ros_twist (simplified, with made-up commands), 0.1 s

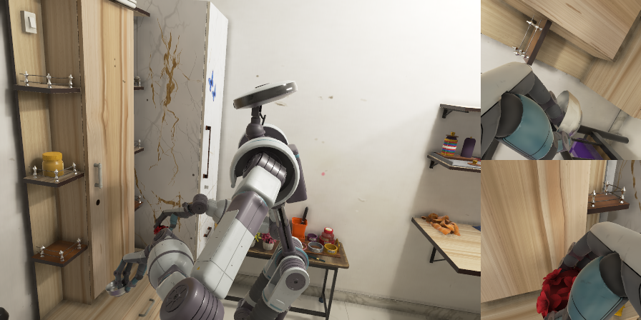R 525 -218 826, 38 41 -83, 81 -58 8, 50, tips 21 20 154, 30 89 155, 6 92 154. L 524 217 825, 25 35 -90, -90 43 -8, 0, tips 21 -48 152, 29 -66 154, 6 -69 154. Base. Camera 88 1206 1629, 4 -97 -26, -99 -6 8

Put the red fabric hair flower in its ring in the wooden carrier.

right_twist: {linear: {x: 0.000, y: 0.000, z: 0.000}, angular: {x: 0.00, y: 0.00, z: 0.00}}
right_gripper: {position: 0.035}
right_thumb: {thumb_x: 0.000, thumb_y: 0.000, thumb_z: 0.000}
right_index: {index_x: 0.000, index_y: 0.000, index_z: 0.000}
right_middle: {middle_x: 0.000, middle_y: 0.000, middle_z: 0.000}
left_twist: {linear: {x: 0.000, y: 0.000, z: 0.000}, angular: {x: 0.00, y: 0.00, z: 0.00}}
left_gripper: {position: 0.000}
left_thumb: {thumb_x: 0.000, thumb_y: 0.000, thumb_z: 0.000}
left_index: {index_x: 0.000, index_y: 0.000, index_z: 0.000}
left_middle: {middle_x: 0.000, middle_y: 0.000, middle_z: 0.000}
cmd_vel: {linear: {x: -0.077, y: -0.004}, angular: {z: -0.25}}
